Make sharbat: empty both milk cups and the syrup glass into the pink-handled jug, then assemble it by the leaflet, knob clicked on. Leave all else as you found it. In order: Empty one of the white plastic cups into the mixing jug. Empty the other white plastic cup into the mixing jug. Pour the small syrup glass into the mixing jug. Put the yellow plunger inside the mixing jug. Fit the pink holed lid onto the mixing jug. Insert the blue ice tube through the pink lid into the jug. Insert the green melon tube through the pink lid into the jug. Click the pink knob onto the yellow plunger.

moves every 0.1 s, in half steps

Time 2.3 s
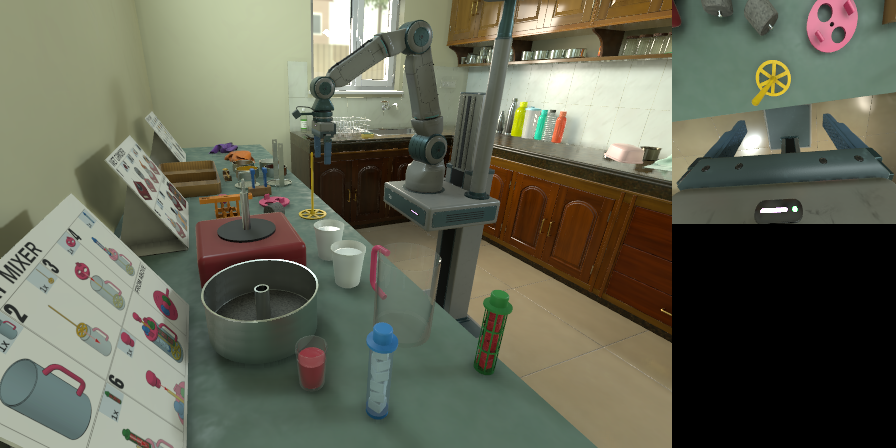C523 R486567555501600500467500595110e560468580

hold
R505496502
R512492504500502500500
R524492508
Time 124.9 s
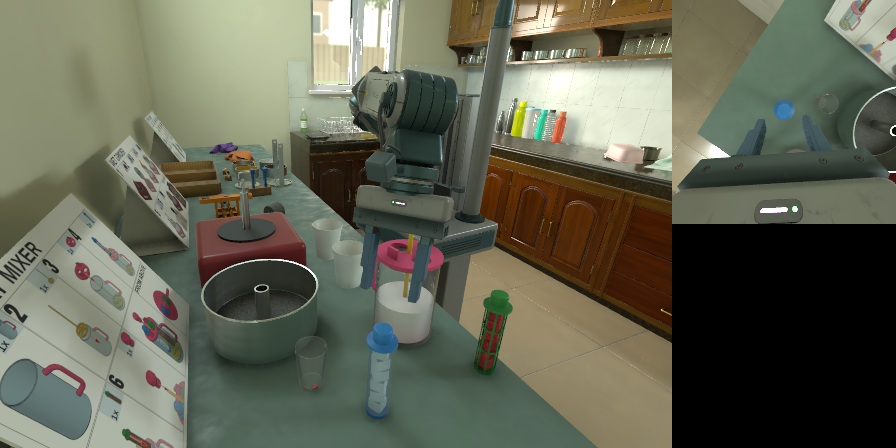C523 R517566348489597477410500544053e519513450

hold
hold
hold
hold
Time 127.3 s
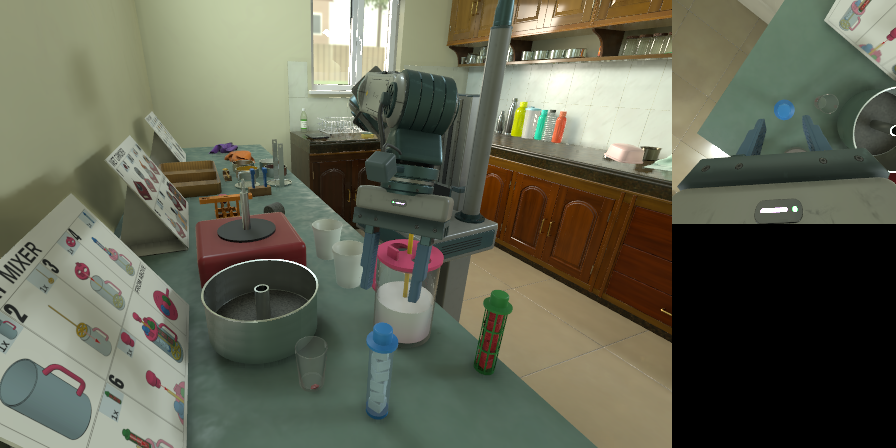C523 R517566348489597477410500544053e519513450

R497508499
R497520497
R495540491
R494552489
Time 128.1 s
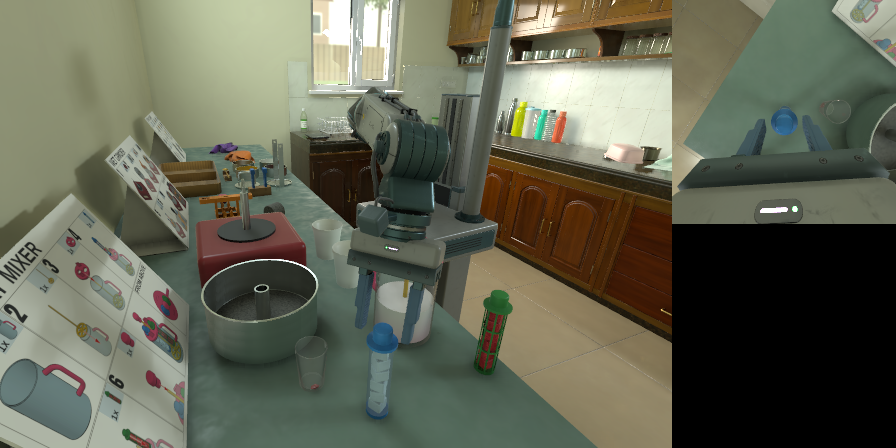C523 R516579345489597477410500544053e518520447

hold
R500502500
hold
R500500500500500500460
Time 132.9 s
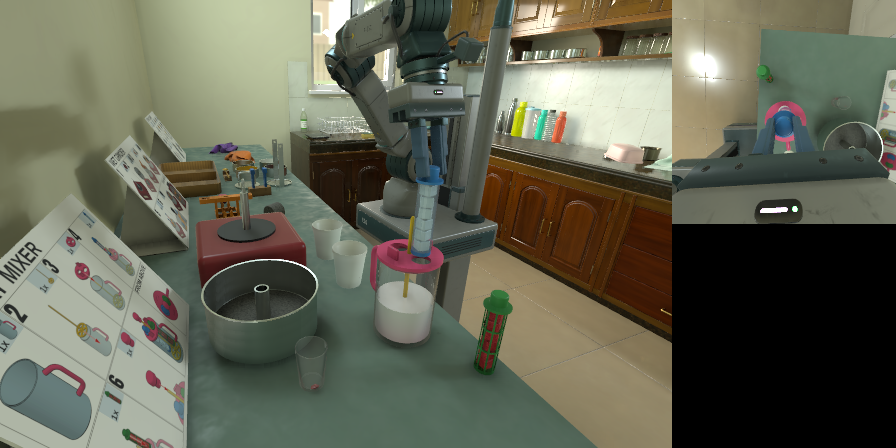C523 R536536385513597478414500448024e505491482

hold
hold
hold
hold
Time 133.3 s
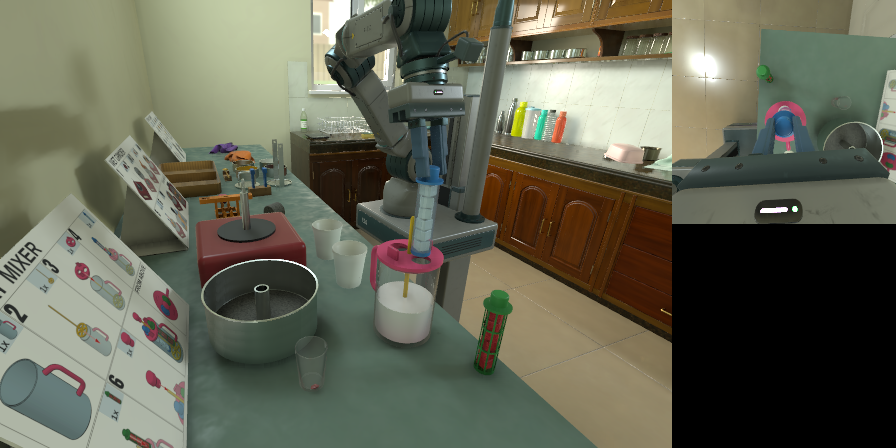C523 R536536385513597478414500448024e505491482

hold
hold
hold
hold
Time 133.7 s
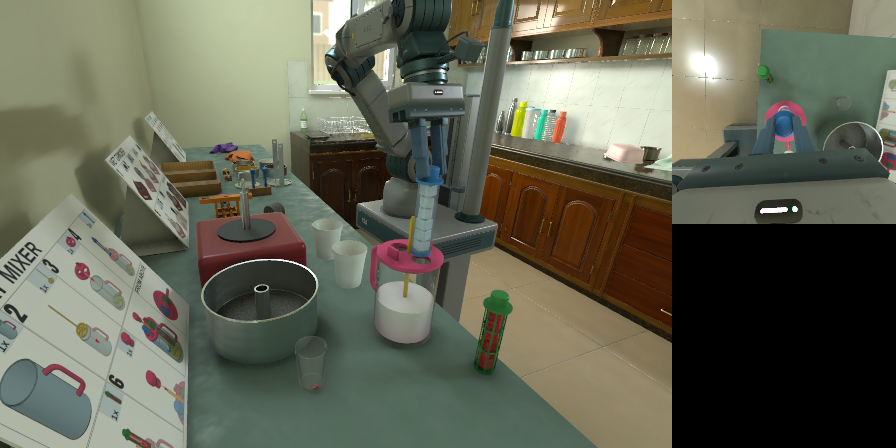C523 R536536385513597478414500448024e505491482

hold
hold
hold
hold
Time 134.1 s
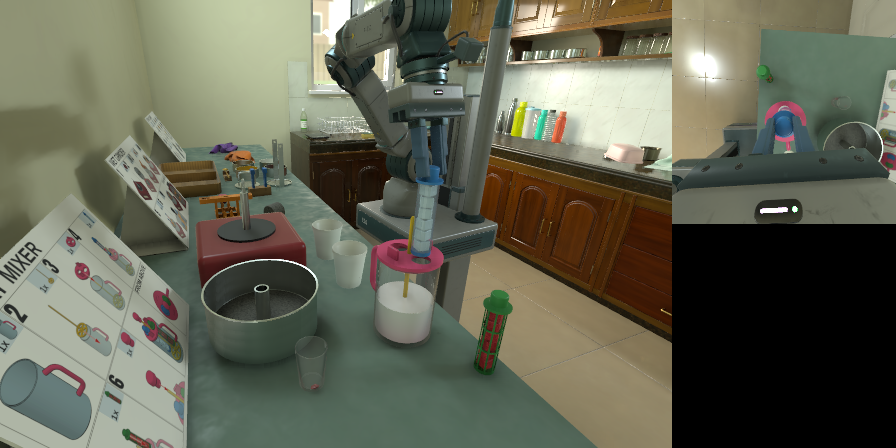C523 R536536385513597478414500448024e505491482

hold
hold
hold
hold
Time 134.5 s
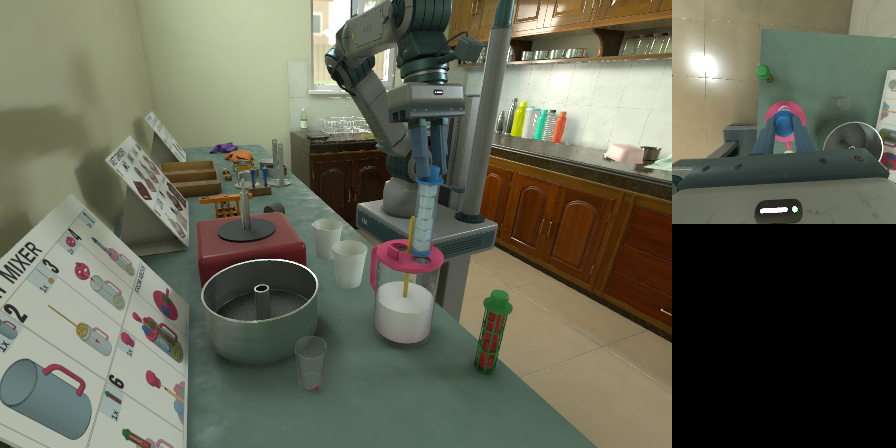C523 R536536385513597478414500448024e505491482

hold
hold
hold
hold
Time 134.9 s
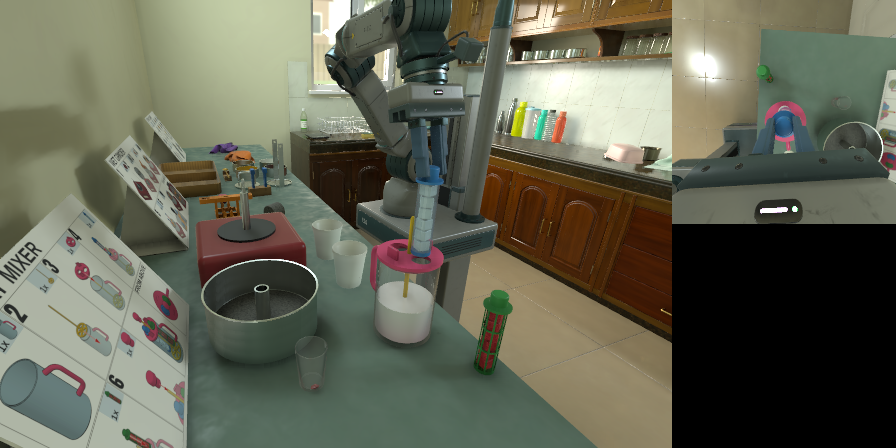C523 R536536385513597478414500448024e505491482

hold
hold
hold
hold
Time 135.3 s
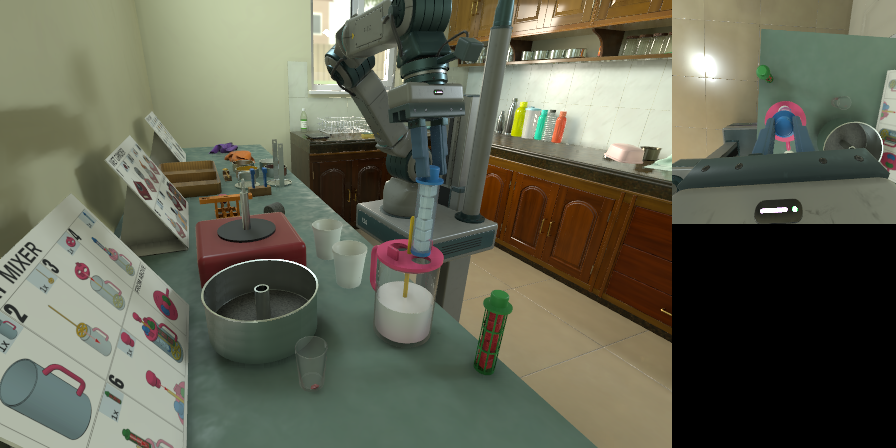C523 R536536385513597478414500448024e505491482

hold
hold
hold
hold
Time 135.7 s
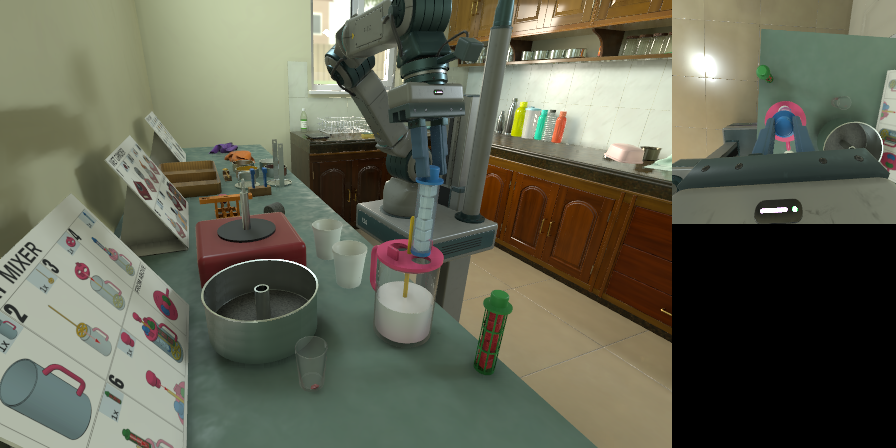C523 R536536385513597478414500448024e505491482

hold
hold
hold
hold
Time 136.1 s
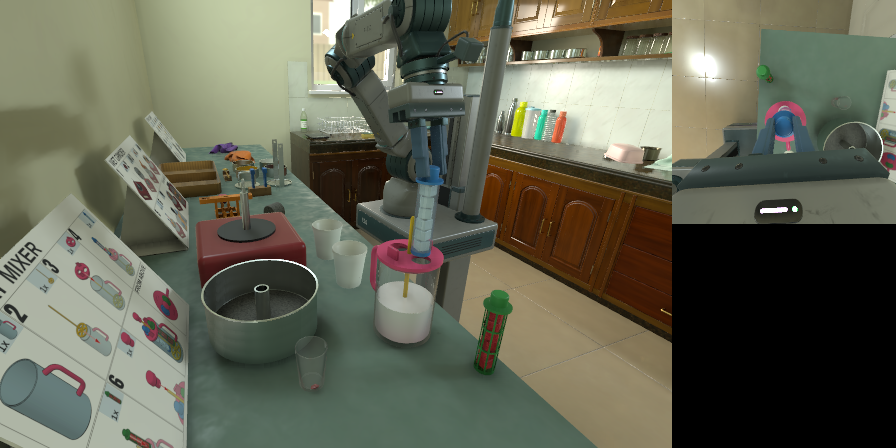C523 R536536385513597478414500448024e505491482

hold
hold
hold
hold
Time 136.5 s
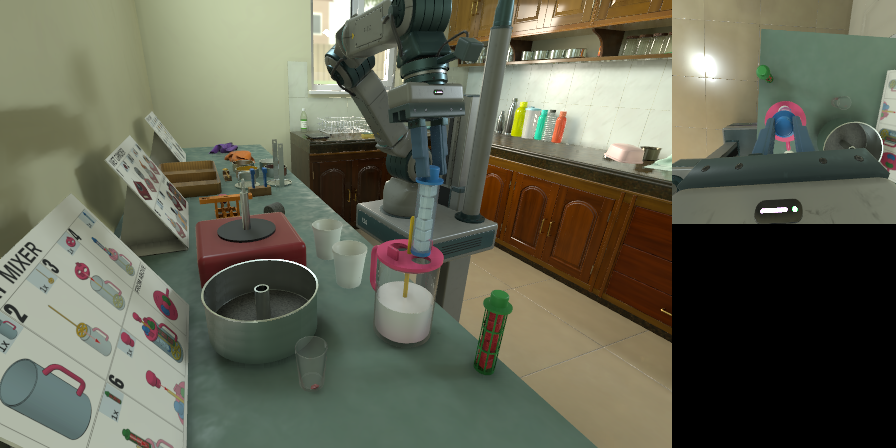C523 R536536385513597478414500448024e505491482

hold
hold
hold
hold
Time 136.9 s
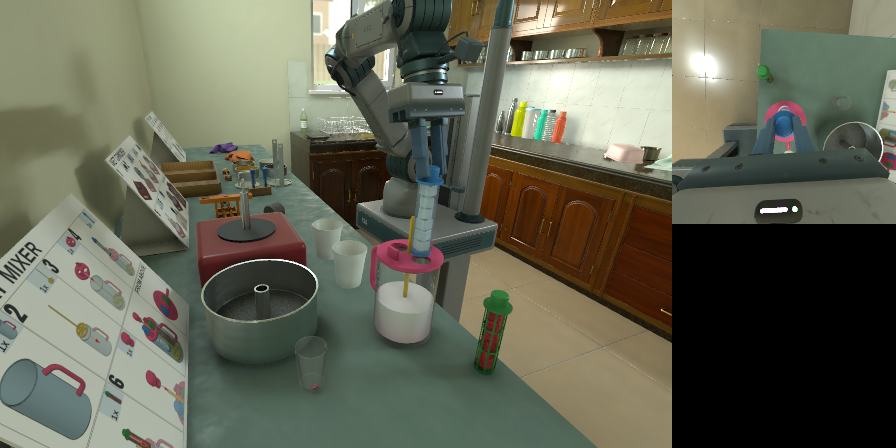C523 R536536385513597478414500448024e505491482

hold
hold
hold
hold
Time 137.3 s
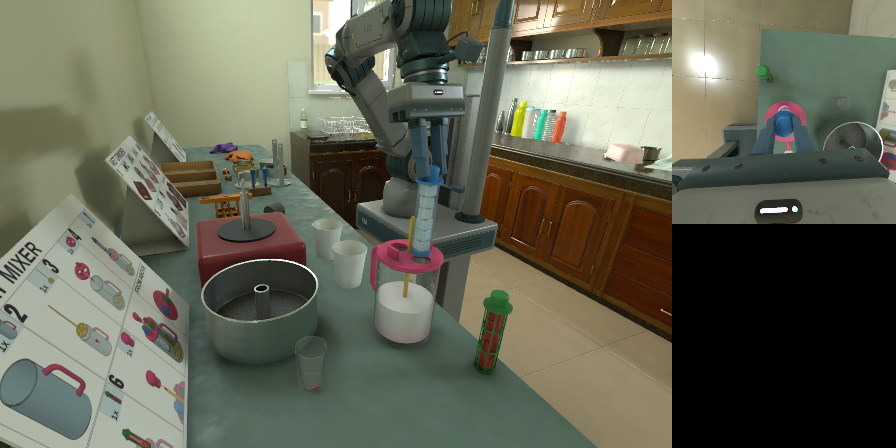C523 R536536385513597478414500448024e505491482

hold
hold
hold
hold
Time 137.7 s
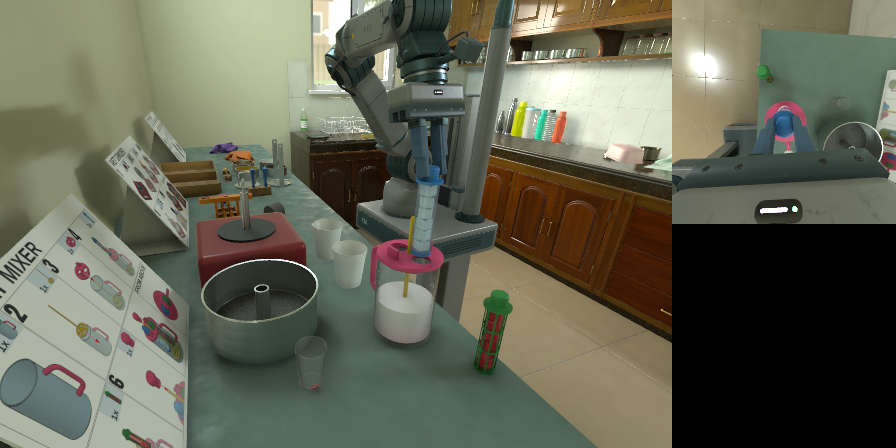C523 R536536385513597478414500448024e505491482

hold
hold
R501502502
R501506502499498498500
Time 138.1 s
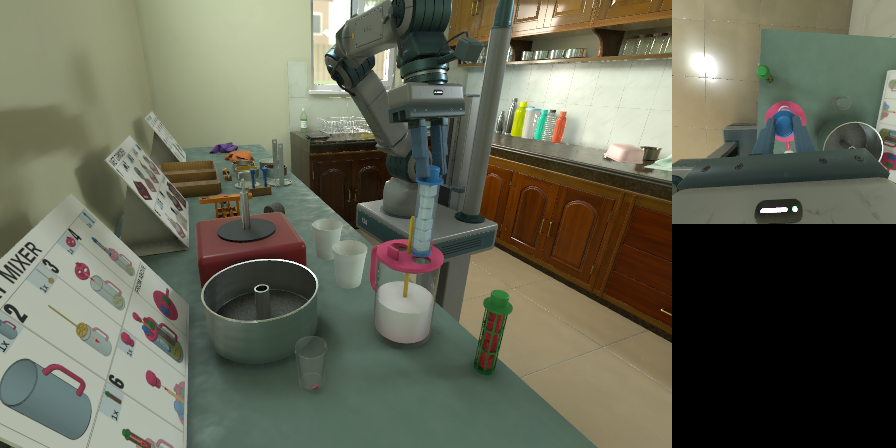C523 R536536385513597478414500448024e505491482

R501512502
R500518500
R500526500
R500534500
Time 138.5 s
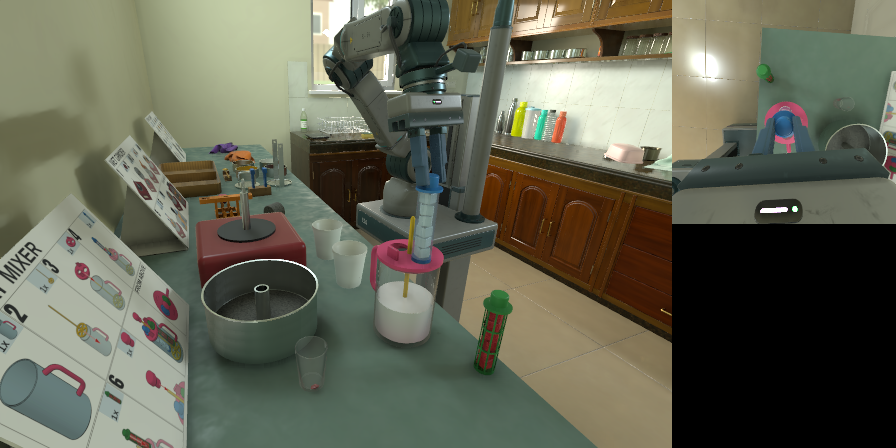C523 R536540385514596478415501447024e504491482

R500550500
R501564502e480516498
R501572502e477520495
R500574500e481520494
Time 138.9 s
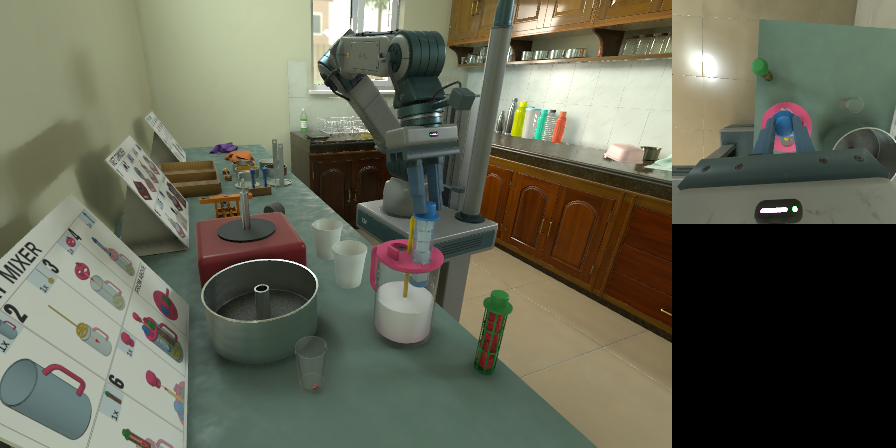C523 R537552385514596478415501447024e501494482

R500572500e485518493
R501568502e487518492
R500554500
R500538500
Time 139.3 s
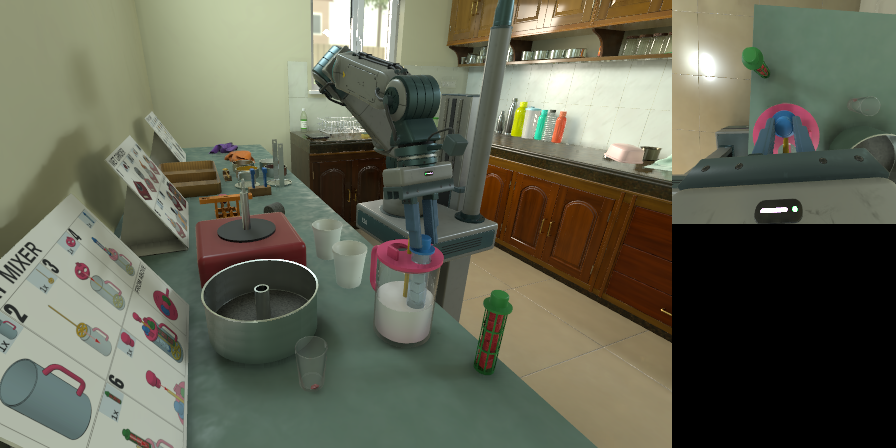C523 R536565385514596478415501448024e498498480

R500522500
R501512502
hold
R500502500
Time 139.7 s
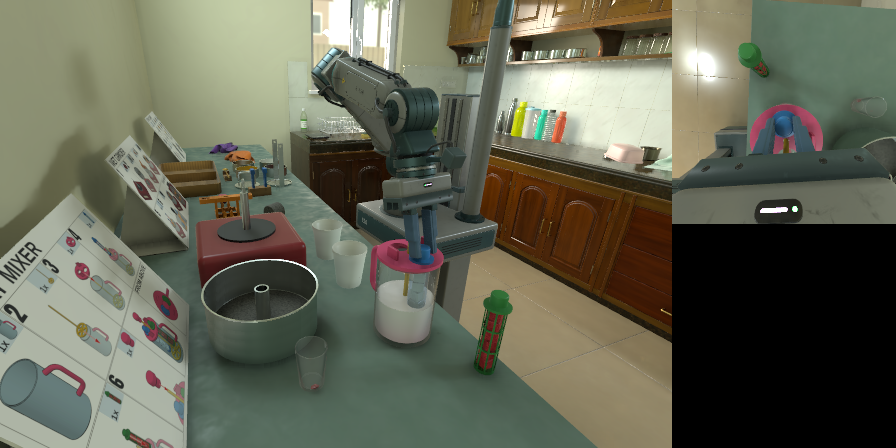C523 R537570385514596478415501448025e497499479

hold
hold
hold
hold
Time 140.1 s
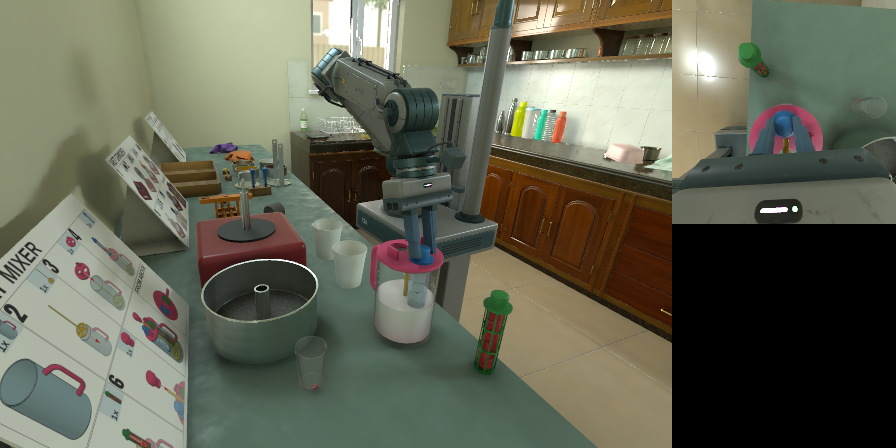C523 R537570385514596478415501448025e497499479

hold
hold
hold
hold
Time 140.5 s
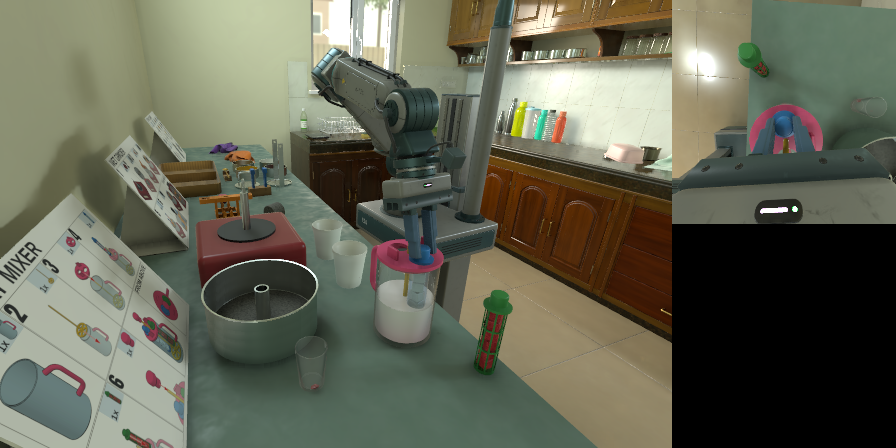C523 R537570385514596478415501448025e497499479

hold
hold
hold
hold
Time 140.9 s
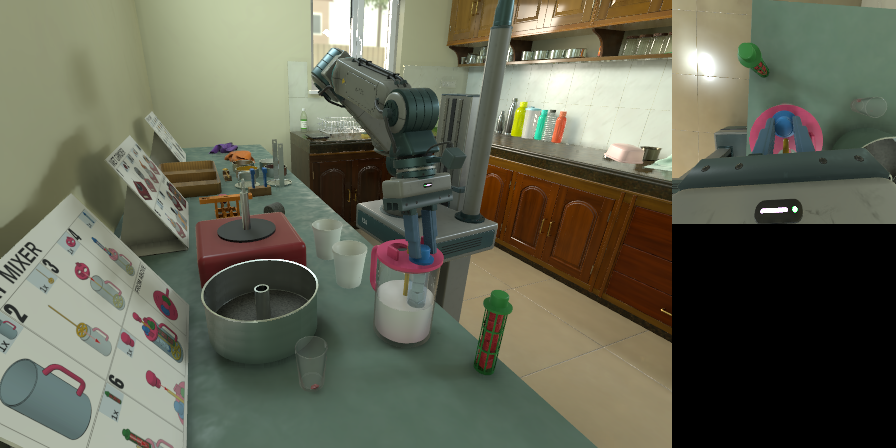C523 R537570385514596478415501448025e497499479

hold
hold
hold
hold
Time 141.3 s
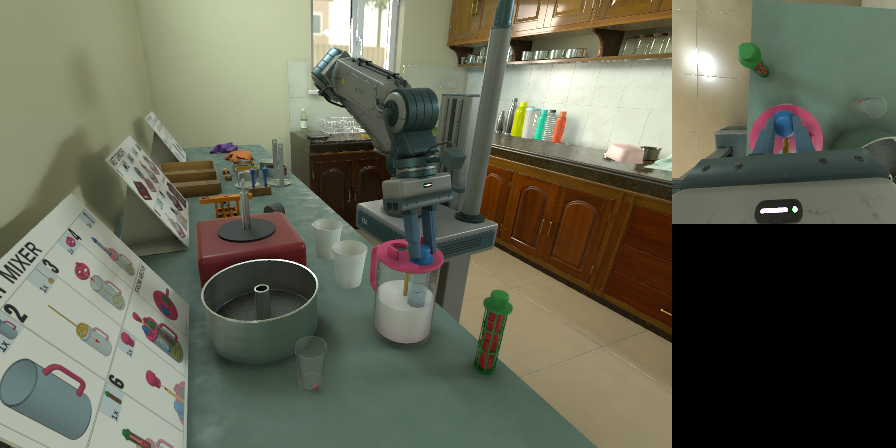C523 R537570385514596478415501448025e497499479

hold
hold
hold
hold
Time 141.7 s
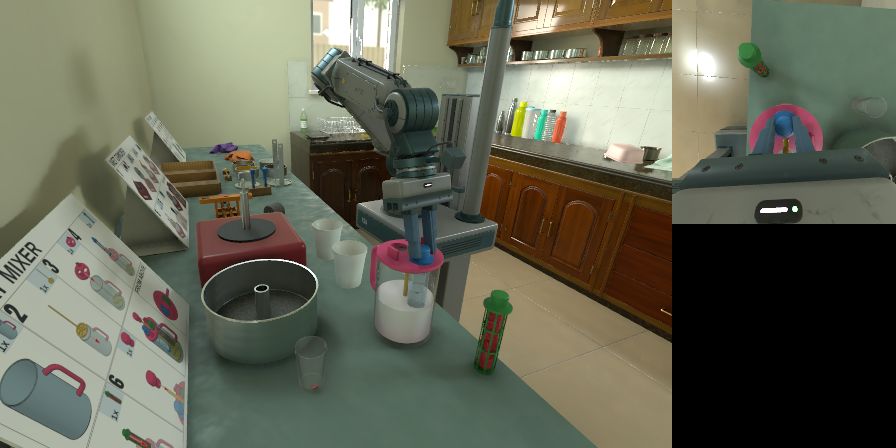C523 R537570385514596478415501448025e497499479

hold
hold
hold
hold
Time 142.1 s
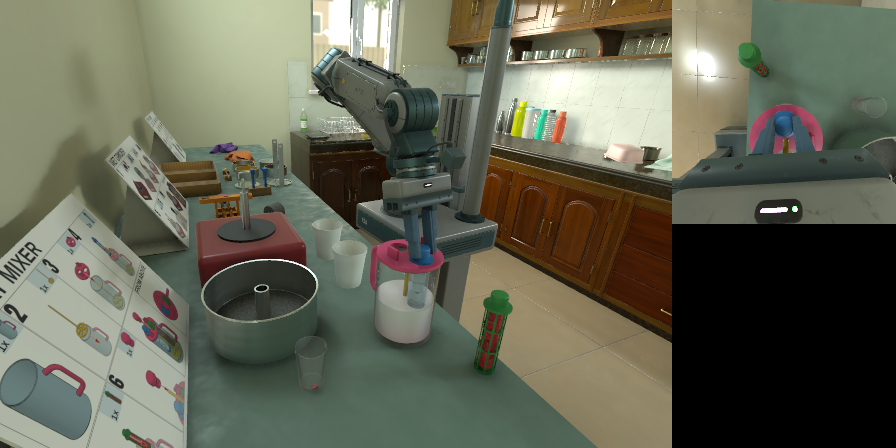C523 R537570385514596478415501448025e497499479

hold
hold
hold
hold
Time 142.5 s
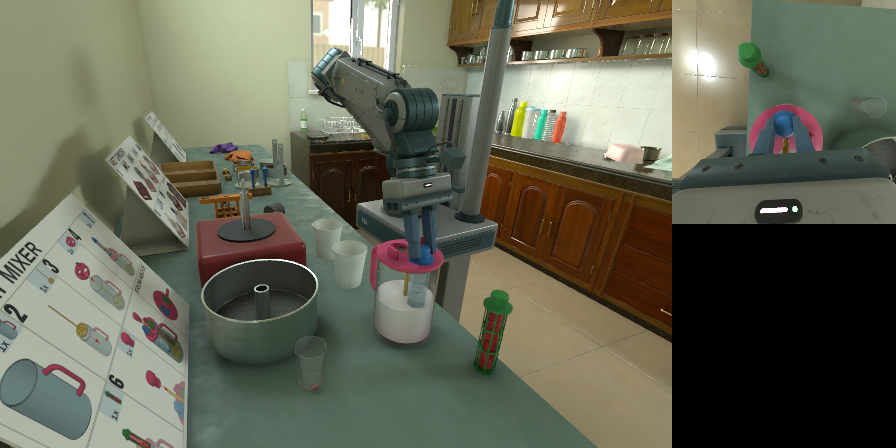C523 R537570385514596478415501448025e497499479

hold
hold
hold
hold
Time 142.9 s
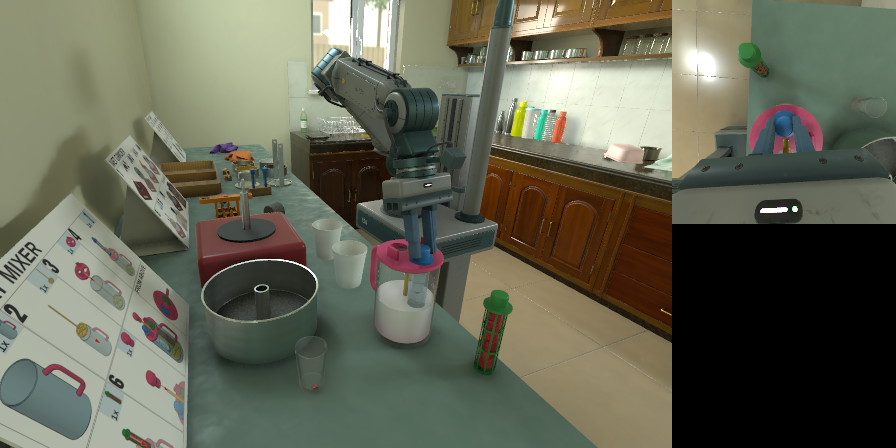C523 R537570385514596478415501448025e497499479

hold
hold
hold
hold
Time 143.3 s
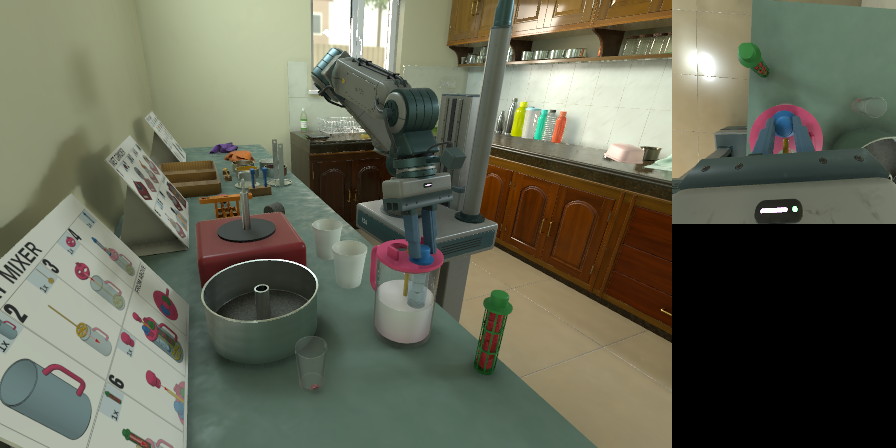C523 R537570385514596478415501448025e497499479

hold
hold
hold
hold
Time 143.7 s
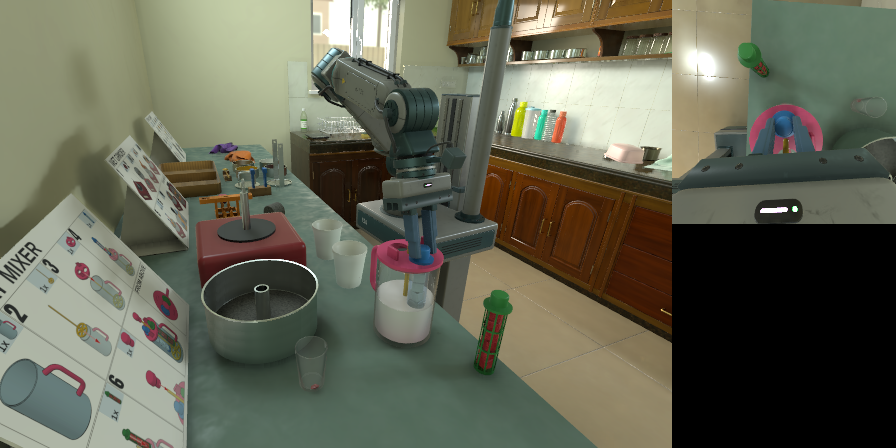C523 R537570385514596478415501448025e497499479

hold
hold
hold
hold
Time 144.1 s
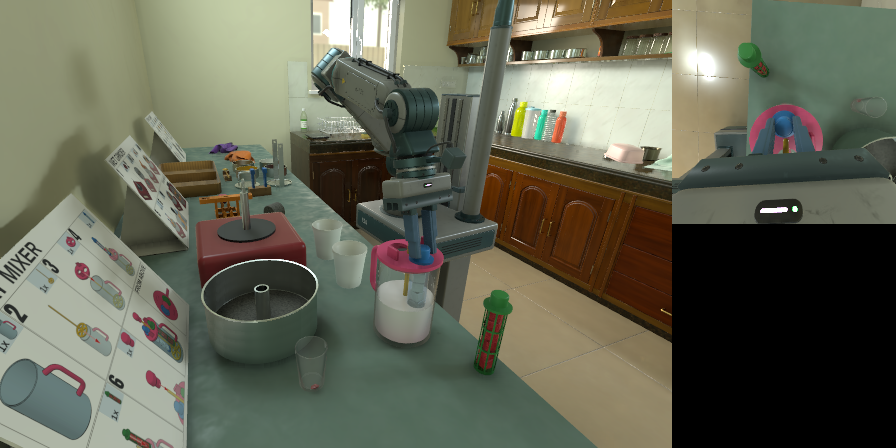C523 R537570385514596478415501448025e497499479

hold
hold
R500500500500500500528
hold
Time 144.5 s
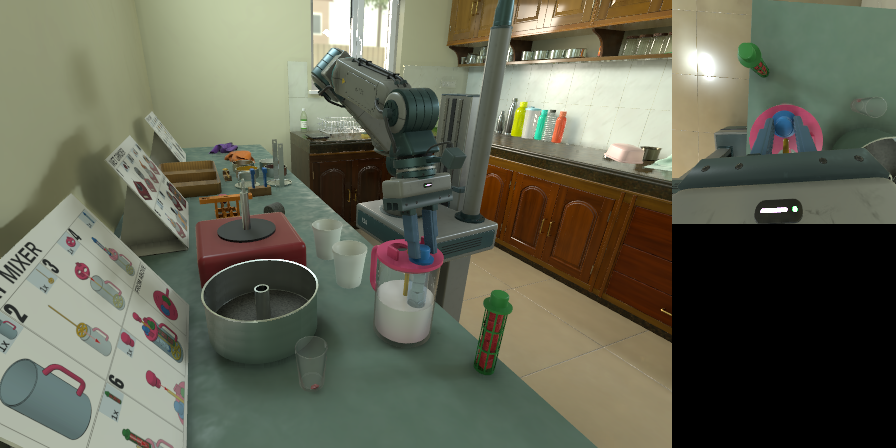C523 R537570385514596478415501448027e497499479

hold
hold
R501496502
R499486504
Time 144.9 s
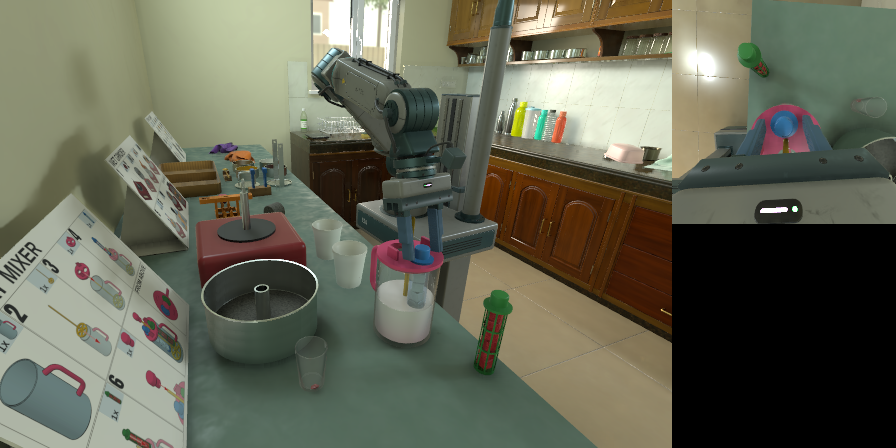C523 R537570385514596478415501448053e497499479

R501474502
R509460495503498503500
R523452481508496506500
R545454465514496510500
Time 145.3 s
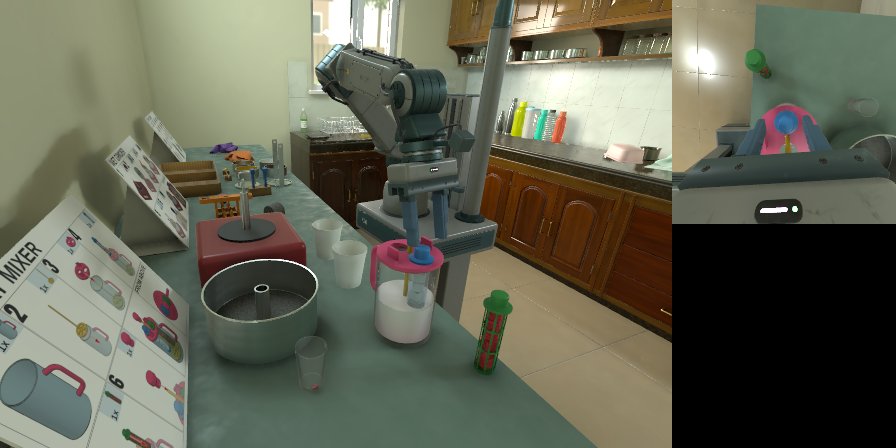C523 R539562383513597480416500446053e501497478

R561466451519496510500e569520412
R577488441519498512500e583536397
R579512441517500513500e590546399
R575528448515500512500
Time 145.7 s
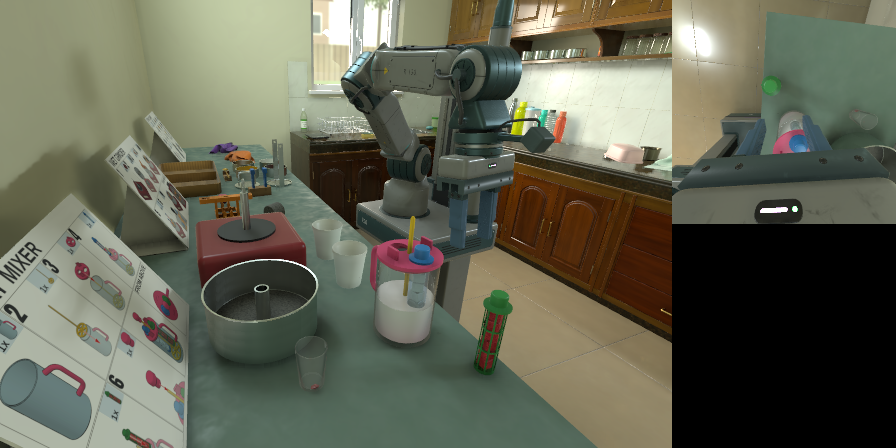C523 R553559372505600494417501445053e518503458

R559534462512500509500
R536530477506500506500
R519520489
R509510495500498500500
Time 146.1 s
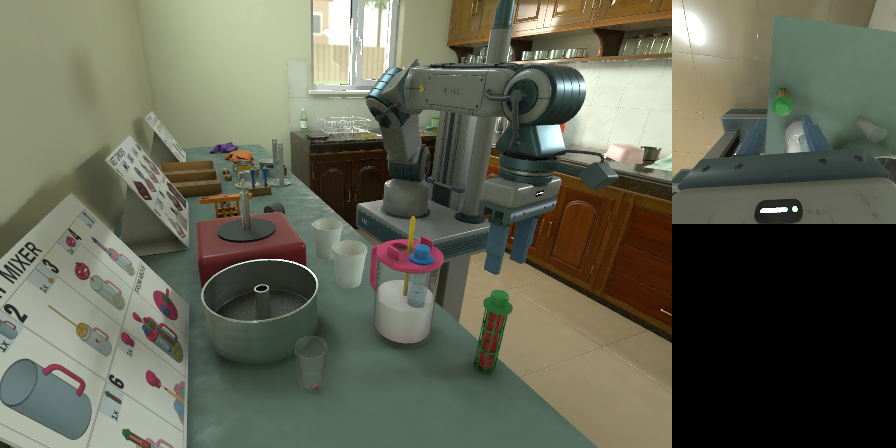C523 R562565367500600500417500445053e529510448

hold
R500500500500500500500
hold
hold
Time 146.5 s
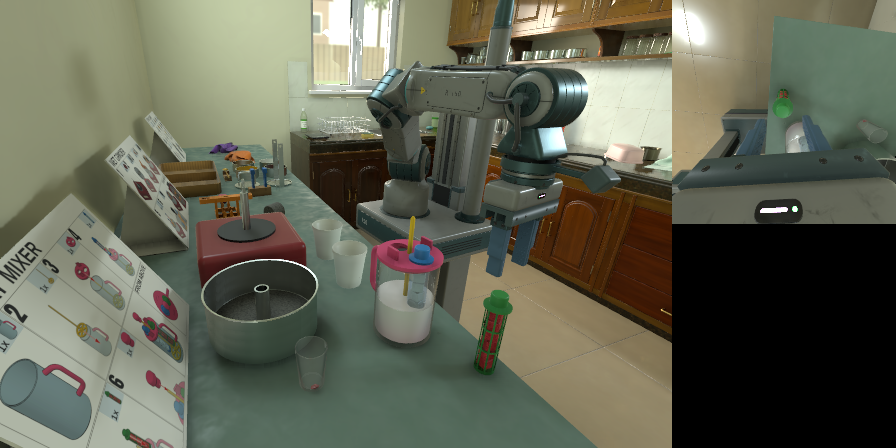C523 R563565366500600500417500444053e529510448

hold
R500500500
hold
hold
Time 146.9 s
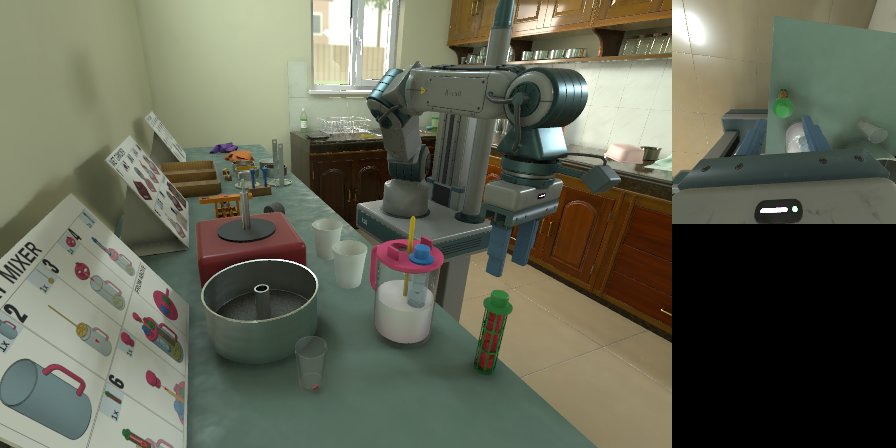C523 R563565366500600500417500444053e529510448

hold
hold
hold
hold
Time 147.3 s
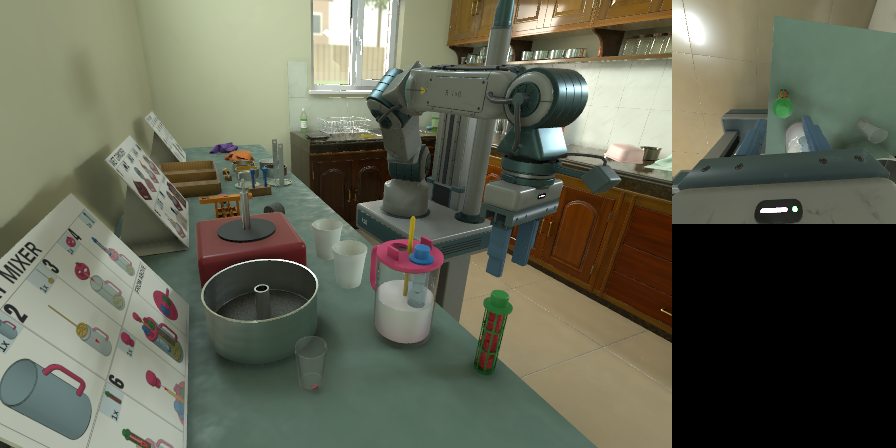C523 R563566366500600500417500444053e529510448

hold
hold
hold
hold
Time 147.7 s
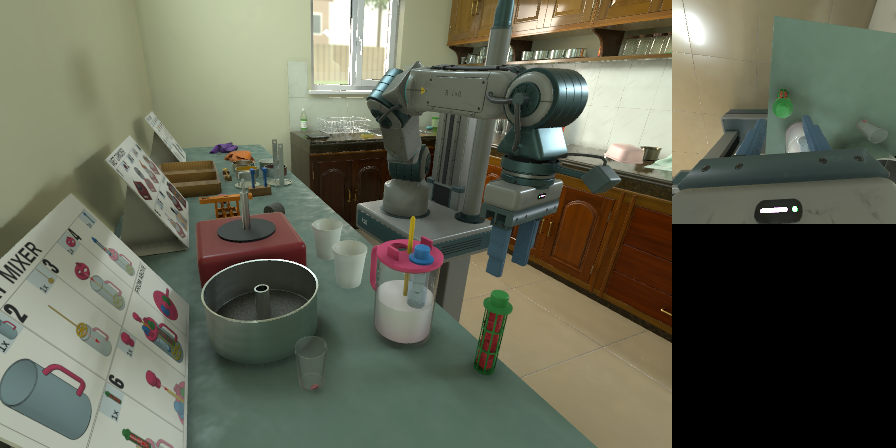C523 R563566366500600500417500444053e529510448

hold
hold
hold
hold
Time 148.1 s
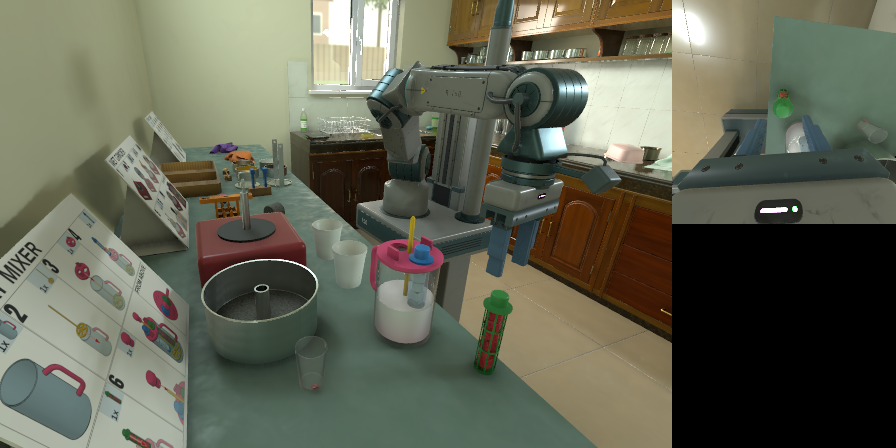C523 R563566366500600500417500444053e529510448

hold
hold
hold
hold
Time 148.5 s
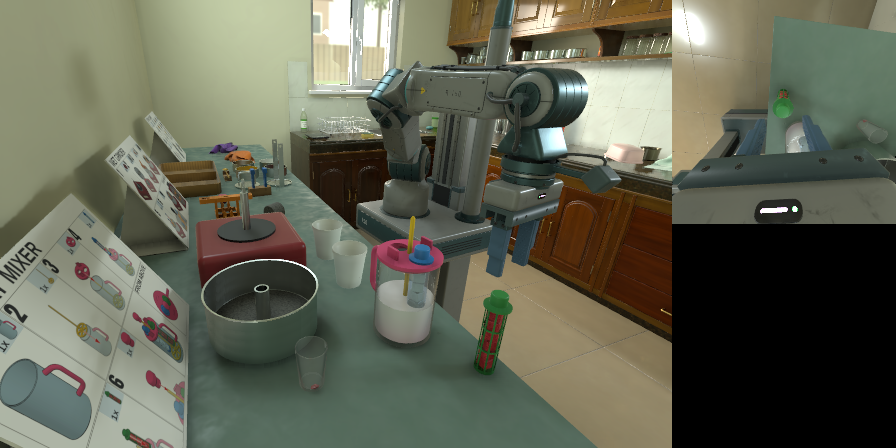C523 R563566366500600500417500444053e529510448

hold
hold
hold
hold
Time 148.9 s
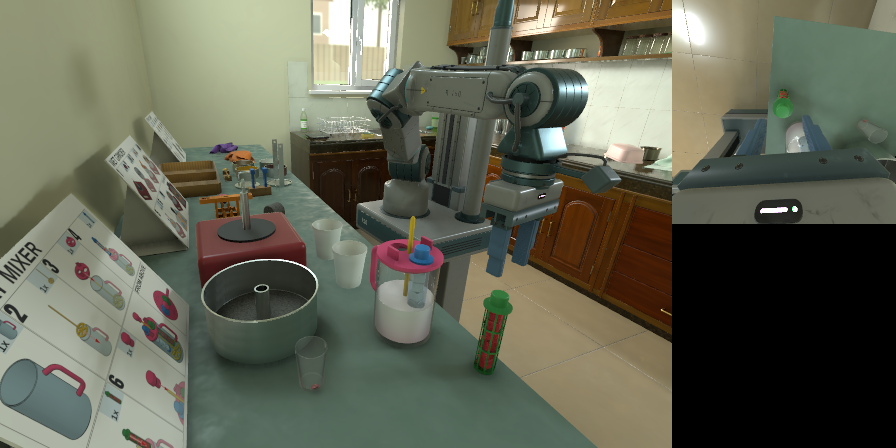C523 R563566366500600500417500444053e529510448

hold
hold
R501510502
R501522502
